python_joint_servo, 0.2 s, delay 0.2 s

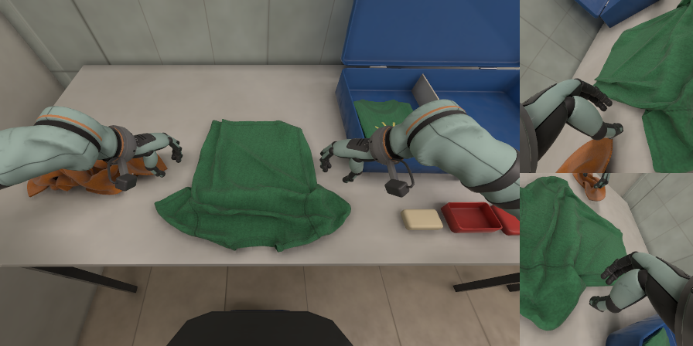R joints 43 61 -27 127 91 -85 35, 456 -166 85, -1 0 -100, 65 76 -1, 34, tips 13 16 104, 18 63 105, 4 62 105. L joints 55 78 -47 129 76 -65 57, 477 200 85, 2 -2 -100, -86 51 -3, 34, tips 13 -16 104, 18 -62 105, 4 -63 105. Torso joints 174. Base. Head 0 44. Camera 184 0 496, 55 0 -83, 0 -100 0
right.servo_j([0.755, 1.066, -0.469, 2.209, 1.595, -1.476, 0.612])
right.gripper.move(0.034)
right.move_thumb(0.013, 0.016, 0.104)
right.move_index(0.018, 0.063, 0.105)
right.move_middle(0.004, 0.062, 0.105)
left.servo_j([0.959, 1.364, -0.817, 2.248, 1.334, -1.143, 0.991])
left.gripper.move(0.034)
left.move_thumb(0.013, -0.016, 0.104)
left.move_index(0.018, -0.062, 0.105)
left.move_middle(0.004, -0.063, 0.105)
torso.move(0.174)
base.move(0.000, 0.000, 0.000)
head.move(-0.002, 0.769)

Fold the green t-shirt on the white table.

right.servo_j([0.880, 0.972, -0.519, 2.036, 1.586, -1.496, 0.582])
right.move_thumb(0.013, 0.017, 0.104)
right.move_middle(0.004, 0.063, 0.105)
left.servo_j([1.087, 1.197, -0.859, 2.061, 1.327, -1.270, 1.084])
left.gripper.move(0.033)
